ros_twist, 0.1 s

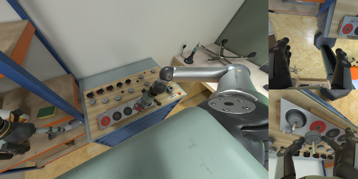R 383 -228 954, 26 21 -94, -53 85 5, 46, tips 0 -33 145, 23 90 139, 0 30 146, -23 90 139. L 348 313 1105, 0 0 -100, 0 -100 0, 126, tips 0 76 145, 23 -74 147, 0 -74 147, -23 -74 147. Base. Camera 120 -32 1555, 52 -25 -81, -43 -90 0

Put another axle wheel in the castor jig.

right_twist: {linear: {x: 0.009, y: 0.064, z: -0.067}, angular: {x: 0.00, y: 0.02, z: -0.09}}
right_gripper: {position: 0.031}
right_thumb: {thumb_x: 0.000, thumb_y: 0.000, thumb_z: 0.000}
right_index: {index_x: 0.000, index_y: 0.000, index_z: 0.000}
right_middle: {middle_x: 0.000, middle_y: 0.000, middle_z: 0.000}
right_ring: {ring_x: 0.000, ring_y: 0.000, ring_z: 0.000}
left_twist: {linear: {x: 0.000, y: 0.000, z: 0.000}, angular: {x: 0.00, y: 0.00, z: 0.00}}
left_gripper: {position: 0.126}
left_thumb: {thumb_x: 0.000, thumb_y: 0.000, thumb_z: 0.000}
left_index: {index_x: 0.000, index_y: 0.000, index_z: 0.000}
left_middle: {middle_x: 0.000, middle_y: 0.000, middle_z: 0.000}
left_ring: {ring_x: 0.000, ring_y: 0.000, ring_z: 0.000}
cmd_vel: {linear: {x: 0.000, y: 0.000}, angular: {z: 0.00}}
